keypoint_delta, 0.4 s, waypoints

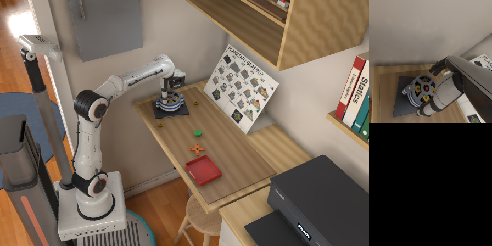R -68 1133 1503, 1 100 2, 28 -2 96, 122, tips 21 -5 177, 34 138 178, 9 138 178, -14 57 94, -30 56 85. Base. Camera 1245, 1 67 75, 100 -1 0

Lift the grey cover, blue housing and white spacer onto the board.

R501537500502500505499501496t500500500i500500500m500500500r500500500l501500500 B500500500
